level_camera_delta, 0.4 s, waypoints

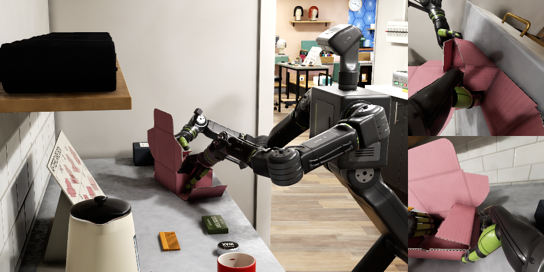R -105 510 2055, 10 65 -76, -98 -9 -20, 72, tips 16 -12 123, 15 106 124, 6 44 74, -10 40 66, -22 39 60. L -57 552 1846, -57 80 -17, 31 1 -95, 0, tips 15 -43 124, 21 -56 126, 4 -53 124, -13 -50 121, -27 -49 109. Base. Camera 576, 0 20 98, 100 0 0

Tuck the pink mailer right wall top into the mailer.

R500500500500500500495t500505501i499500500m500500500r500500500l500500500 L502511500500500498500t505466481i498523490m501508496r501503498l500500500 B500500500
